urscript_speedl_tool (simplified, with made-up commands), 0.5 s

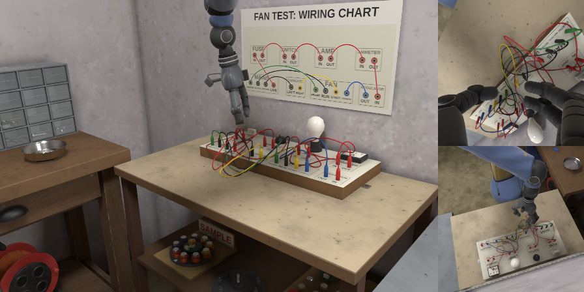R 60 313 1178, 19 98 3, 12 -5 99, 45, tips 0 -34 159, 15 33 160, -15 33 160. Base. Camera 496, -1 32 95, 100 4 0

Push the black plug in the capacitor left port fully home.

speedl(in_tool([0.098, -0.125, -0.099, 0.06, 0.34, 0.30]), a=5)
rq_move(180)
set_thumb([0.000, 0.000, 0.000])
set_index([0.000, 0.000, 0.000])
set_middle([0.000, 0.000, 0.000])
set_base([0.000, 0.000, 0.002])
